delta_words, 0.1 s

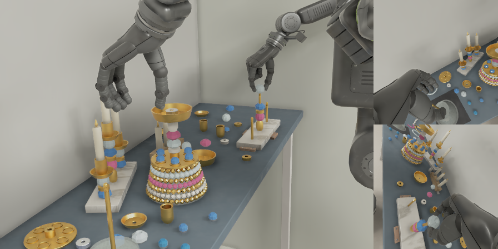R 222 350 1390, -2 100 5, -93 0 -36, 14, tips 15 27 124, 15 67 125, 7 45 63, -10 43 56, -22 42 51. L -82 181 678, 8 98 18, 91 0 -41, 47, tips 15 -16 124, 21 -78 126, 4 -78 125, -12 -78 122, -27 -80 109. Base. Camera 518, -2 32 95, 100 5 0

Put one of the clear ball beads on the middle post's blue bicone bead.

R down 4 close 14t501514497i502486496m500500500r500500500l501499501 L right 0 open 1t500500500i500500500m500500500r500500500l500500500 B500500500
